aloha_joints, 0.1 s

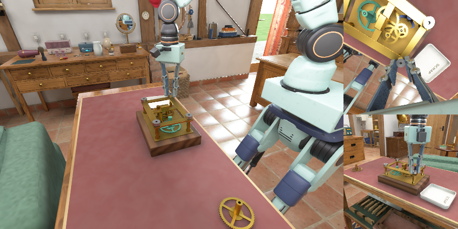R joints 36 28 8 105 -5 47 -73, 447 -235 135, 0 0 -100, 75 -67 0, 22. Torso joints 375. Base. Camera 673 398 428, -29 -81 -52, -94 35 -1
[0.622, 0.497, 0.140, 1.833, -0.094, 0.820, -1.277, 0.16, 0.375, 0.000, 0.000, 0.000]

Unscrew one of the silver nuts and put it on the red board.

[0.677, 0.502, 0.209, 1.833, -0.140, 0.822, -1.544, 0.24, 0.375, 0.000, 0.000, 0.000]
